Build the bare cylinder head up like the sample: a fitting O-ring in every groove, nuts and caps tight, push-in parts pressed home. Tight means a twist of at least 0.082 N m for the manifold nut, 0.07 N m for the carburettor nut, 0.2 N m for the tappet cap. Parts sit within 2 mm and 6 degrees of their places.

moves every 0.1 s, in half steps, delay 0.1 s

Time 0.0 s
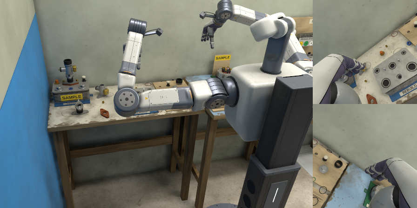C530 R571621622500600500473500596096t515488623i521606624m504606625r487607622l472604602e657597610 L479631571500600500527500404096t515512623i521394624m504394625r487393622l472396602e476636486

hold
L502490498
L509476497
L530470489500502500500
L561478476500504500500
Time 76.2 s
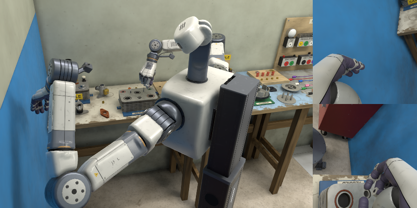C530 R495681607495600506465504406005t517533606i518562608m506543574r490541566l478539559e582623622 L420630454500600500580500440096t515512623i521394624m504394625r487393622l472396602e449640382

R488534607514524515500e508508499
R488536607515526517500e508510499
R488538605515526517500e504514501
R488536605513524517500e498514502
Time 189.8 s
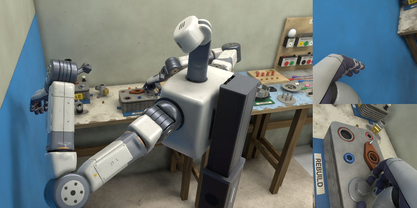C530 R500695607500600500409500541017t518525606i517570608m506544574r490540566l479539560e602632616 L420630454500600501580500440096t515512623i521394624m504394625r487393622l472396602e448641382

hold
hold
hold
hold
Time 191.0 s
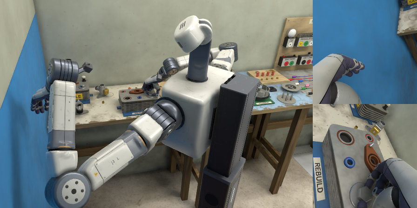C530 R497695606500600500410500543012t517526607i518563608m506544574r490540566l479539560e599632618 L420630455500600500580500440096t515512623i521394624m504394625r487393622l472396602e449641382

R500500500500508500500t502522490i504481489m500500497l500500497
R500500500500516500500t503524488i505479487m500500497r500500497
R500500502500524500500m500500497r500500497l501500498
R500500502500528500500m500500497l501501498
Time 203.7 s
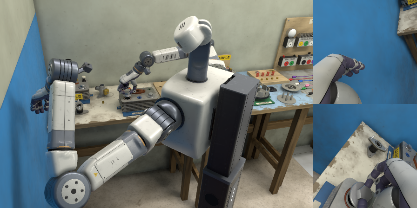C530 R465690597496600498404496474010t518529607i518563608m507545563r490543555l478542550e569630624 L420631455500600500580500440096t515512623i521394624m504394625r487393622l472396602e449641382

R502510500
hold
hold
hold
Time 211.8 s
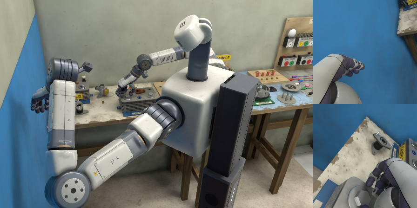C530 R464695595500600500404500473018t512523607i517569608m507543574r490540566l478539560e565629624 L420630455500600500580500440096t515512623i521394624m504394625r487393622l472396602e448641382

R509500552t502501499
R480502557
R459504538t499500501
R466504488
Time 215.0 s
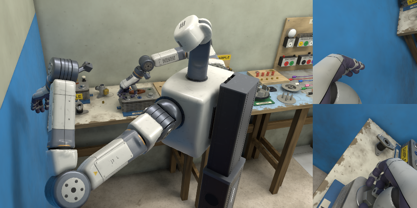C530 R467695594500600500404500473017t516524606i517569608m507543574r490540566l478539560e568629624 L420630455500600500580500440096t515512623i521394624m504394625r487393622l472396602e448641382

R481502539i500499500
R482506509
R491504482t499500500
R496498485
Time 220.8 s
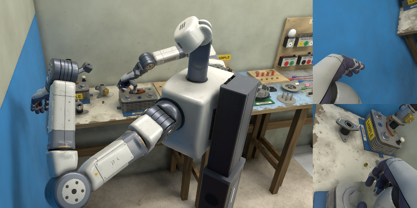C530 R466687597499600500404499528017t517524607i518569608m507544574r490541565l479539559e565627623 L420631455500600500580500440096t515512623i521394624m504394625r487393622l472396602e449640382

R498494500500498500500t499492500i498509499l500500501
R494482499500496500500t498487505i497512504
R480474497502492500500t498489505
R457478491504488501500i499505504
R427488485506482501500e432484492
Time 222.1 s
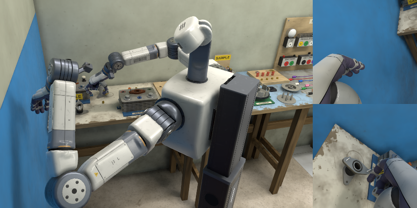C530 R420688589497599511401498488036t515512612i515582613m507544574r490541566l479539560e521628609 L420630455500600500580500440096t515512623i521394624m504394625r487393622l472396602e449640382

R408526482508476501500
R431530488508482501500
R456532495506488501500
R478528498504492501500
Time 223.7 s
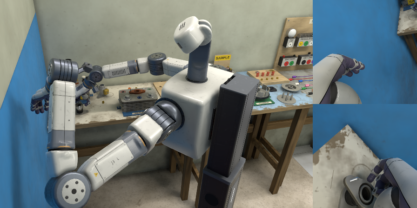C530 R401706587495599516405500470036t515512612i515582613m507544574r490541566l479539560e506643595 L420631455500600500580500440096t515512623i521394624m504394625r487393622l472396602e449640382

hold
hold
Rt501505495i501495495
hold
Ri501496496
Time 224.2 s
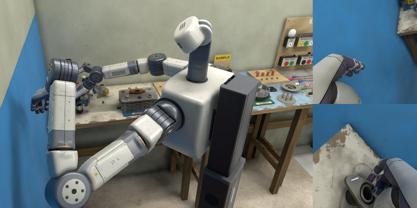C530 R401706587495599516405500470032t515515609i516579610m507544574r490541566l479539560e506643595 L420631455500600500580500440096t515512623i521394624m504394625r487393622l472396602e449640382

Rt501504498i501497499
Rt501505499i501495499
Ri500499500
Rt500502500i500498499
Rt500506499i501493498m500500498r500500498l500501498
Rt501510498i502488496m500500497r500500497l501500497
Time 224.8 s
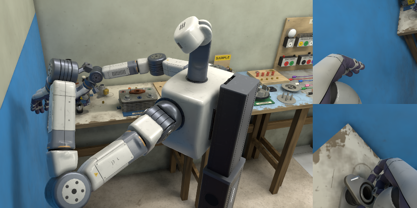C530 R401706587495599516405500470026t516519607i516576608m507544574r490541566l479539560e506643595 L420631455500600500580500440096t515512623i521394624m504394625r487393622l472396602e449640382

Rt501511497i502488496m500500497l501500497
Rt501512497i502488496m500500497r500500497l501501497
Rm500500497r500500497l501500498
Rm500500497l500500498
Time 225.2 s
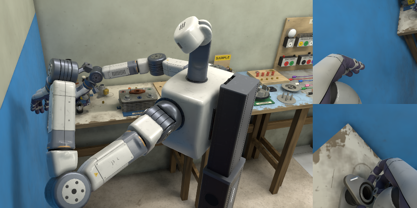C530 R401706587495599516405500470024t516520606i517574607m507544570r490541562l479539556e506643595 L420631455500600500580500440096t515512623i521394624m504394625r487393622l472396602e449640382

Rm500500497r500500497l500500498
hold
R500498500m500500497r500501497l500501498e498490500
R500492500
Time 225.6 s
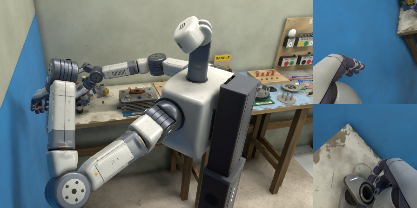C530 R401706587495599516405500470024t516520607i517574607m507544566r491541558l479540553e505642595 L420630455500600500580500440096t515512623i521394624m504394625r487393622l472396602e449640382

R500486500m500500497l500501498
R500480500m500501498r499501499
R500478500
R500476500
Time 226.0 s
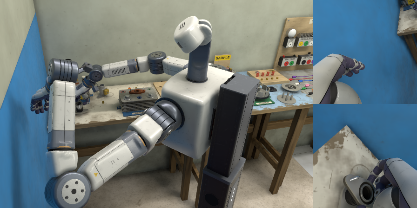C530 R401704587495599516405500470024t516520607i517574607m507545563r490542557l479541551e505641596 L420631455500600500580500440096t515512623i521394624m504394625r487393622l472396602e449640382

R500476500r500501499l500501500
R500482500
hold
hold
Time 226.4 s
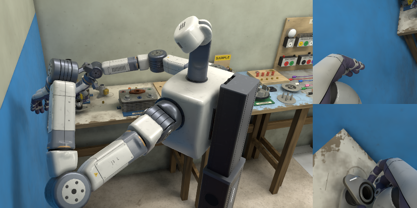C530 R401700587495599516405500470024t516520607i517574607m507545563r490543556l478542551e506639596 L420631455500600500580500440096t515512623i521394624m504394625r487393622l472396602e449640382

hold
R506488503
R515474507
R532462512
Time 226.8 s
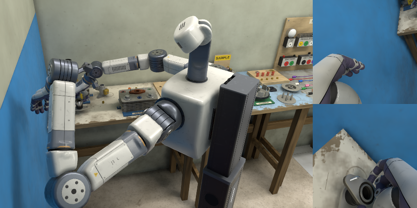C530 R401699588495599516405500470024t516520607i517574607m507545563r490543556l478542551e506638597 L419631455500600500580500440096t515512623i521394624m504394625r487393622l472396602e449640382

R550460517
R573460527
R588460533500502500500e584466563
R597460537e595462561
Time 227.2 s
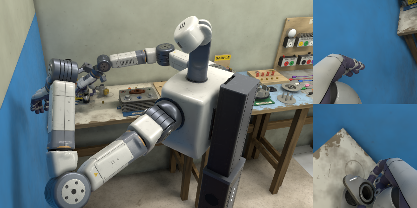C530 R413691592495598517405500470024t516520607i517574607m507545563r490543556l478542551e515633605 L420631454500600501580500440096t515512623i521394624m504394625r487393622l472396602e449640382

R599462535498502498500e596470553
R603464536e598474545
R603462536
R603462536498502498500
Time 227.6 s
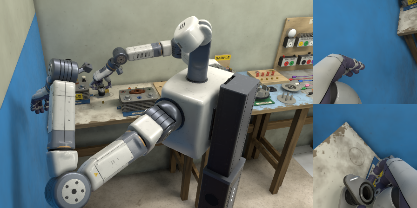C530 R433683599495598517404500471024t516520607i517574607m507545563r490543556l478542551e535627617 L420631455500600500580500440096t515512623i521394624m504394625r487393622l472396602e449640382

R603458538
R601460538
R601462538500502500500e607488512
R601468538
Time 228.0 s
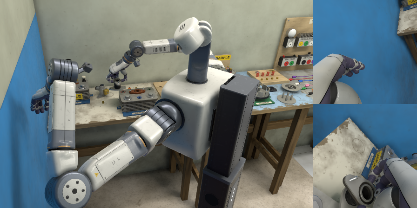C530 R454675607495599516404500473024t516520607i517574607m507545563r490543556l478542551e556624622 L420630455500600501580500440096t515512623i521394624m504394625r487393622l472396602e449640381

R599474535
R590490532498502498500
R576506527
R548522518
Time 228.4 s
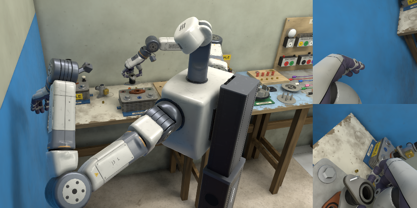C530 R473672614495599516403500474024t516520607i517574607m507545563r490543556l478542551e577625623 L420630455500600501580500440096t515512623i521394624m504394625r487393622l472396602e449640381

R523530510
R508528503
R502518500
R500508500
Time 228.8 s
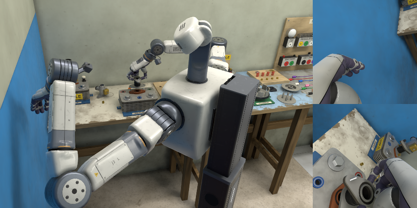C530 R478677615496599516403500474024t516520607i517574607m507545563r490543556l478542551e584627622 L420631455500600500580500440096t515512623i521394624m504394625r487393622l472396602e449640381

hold
hold
hold
R500500500
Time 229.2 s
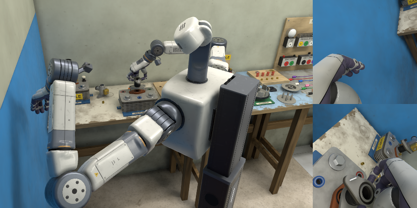C530 R478678615496599516403500474024t516520607i517574607m507545563r490543556l478542551e584628622 L420631455500600500580500440096t515512623i521394624m504394625r487393622l472396602e449640381

R498502500
R498506500
R500510500
R500512500
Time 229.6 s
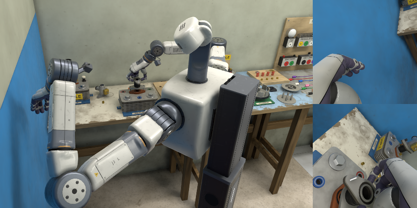C530 R478679615496599516403500474024t516520607i517574607m507545563r490543556l478542551e584628622 L420631455500600500580500440096t515512623i521394624m504394625r487393622l472396602e449640381

R500510500
R500510498
R500510500
R500510500
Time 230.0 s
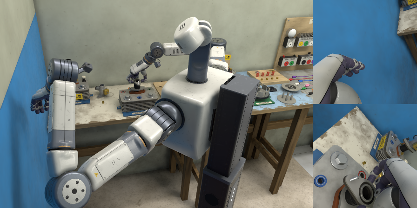C530 R478681615496599516403500474024t516520607i517574607m507545563r490543556l478542551e584628622 L420631455500600500580500440096t515512623i521394624m504394625r487393622l472396602e449640381

R500510500
R500510498
R500512498e502498500
R500508500e500494500
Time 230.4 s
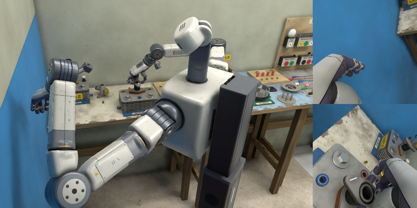C530 R478683615496599516403500474024t516520607i517574607m507545563r490543556l478542551e584629622 L420631455500600500580500440096t515512623i521394624m504394625r487393622l472396602e449640381

hold
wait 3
Rt501507498i501494499
R500498500t500501500i500499500
R500492500t498498501i500502500
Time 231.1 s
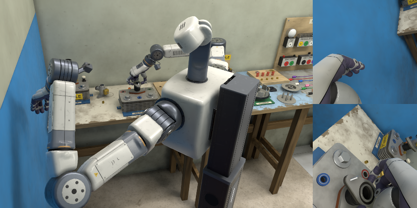C530 R478684615496599516403500474025t516520606i517574608m507545563r490543556l478542551e583628622 L420631455500600500580500440096t515512623i521394624m504394625r487393622l472396602e449640382

R500484498t499496502i500504500
R501472496t499496502i499503500
R503466494t500497502i499502501
R501466496t500499500i499502501m500499505r500499502l501498502
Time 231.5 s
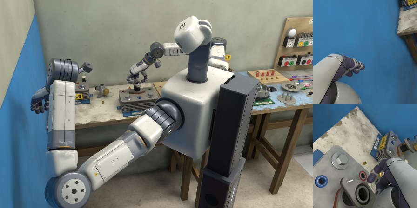C530 R478679615496599516403500474031t515515609i516578608m507545563r490543556l478542551e584627622 L420631455500600500580500440096t515512623i521394624m504394625r487393622l472396602e449640382

R500474498t500499500m500499506r500498506l500499503
R500484498i500501501m500500506r500499504l501498506
Rm500500506r500499503l500499505
Rm500499505r500500502l500500503
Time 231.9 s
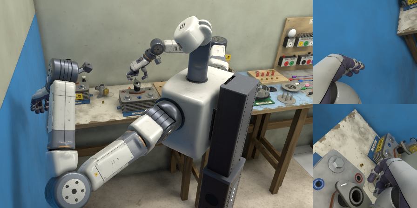C530 R478675614496599516403500474032t515515609i516580609m507544569r490541561l479540556e584627622 L420631455500600500580500440096t515512623i521394624m504394625r487393622l472396602e449640382

Rl500500502
Rr500500502
R499494504500502500500t502511497i501488498m499500501r500499504l501499502
R498482510498506500500
R497484528498510502500t501510498
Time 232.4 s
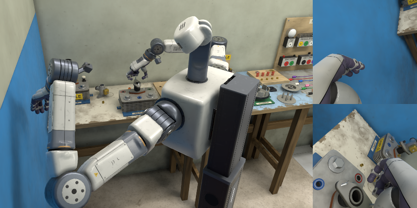C530 R478675615496599516403500475029t516516609i516577609m506543574r490541564l478539559e584626622 L420631455500600500580500440096t515512623i521394624m504394625r487393622l472396602e449640382

R495504552496518501500t501506500i501495500
R493532576492524501500t499497500i500498499r500500499
R490552594489530502500t500497500i500498500r500501500
R489564602491534503500t500500499
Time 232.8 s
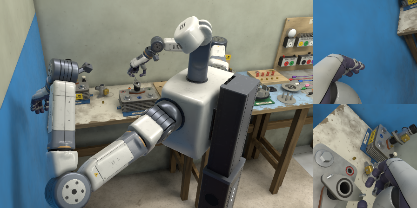C530 R477676624497599513401499486014t517526607i517567608m506543574r490540566l479539560e584627622 L420630454500600500580500440096t515512623i521394624m504394625r487393622l472396602e449640382

R490568604492536501500t501503500r500500501e475510504
R489566602492536501500t500504500i500499500
R489566602492536501500t500503499i501495498m500500499r500500499l500500499
R490568592492532501500t500502500i500499500m500501500r500500499l500501500
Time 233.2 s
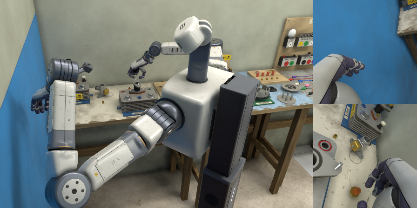C530 R475690647499600505401498513013t517527606i517566608m506543574r490540566l479539560e577631623 L420631454500600500580500440096t515512623i521394624m504394625r487393622l472396602e449640382

R493564576494528499500t501503499i501496499m500500499l500500499
R494556556496524499500t500500501i499502501m500500501r500500501l500500501
R497544532496518499500i500501500
R497530516498510500500
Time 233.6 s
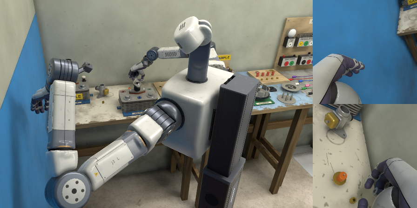C530 R474701660500600501405500530009t518530606i518564607m506543573r490540566l479539559e571635624 L420631455500600500580500440096t515512623i521394624m504394625r487393622l472396602e449640382

R499514506500504500500
hold
hold
hold
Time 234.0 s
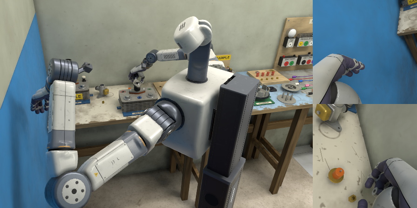C530 R473706662501600500406501534011t517528607i518565607m506543574r490540566l479539560e569636624 L420630455500600500580500440096t515512623i521394624m504394625r487393622l472396602e449640382

R500514498500504500500
R500532498500508502500
R498544498500510502500
R500542500500508500500e488506500
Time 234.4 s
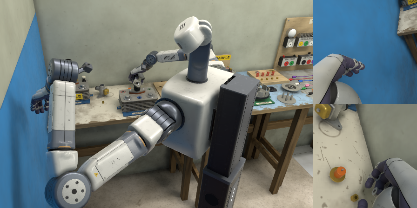C530 R473708661500600500407500537011t517528607i518565607m506543574r490540566l479539560e569637624 L420631454500600500580500440096t515512623i521394624m504394625r487393622l472396602e449640382

R500534500
R500520500502502500500
hold
R500502500
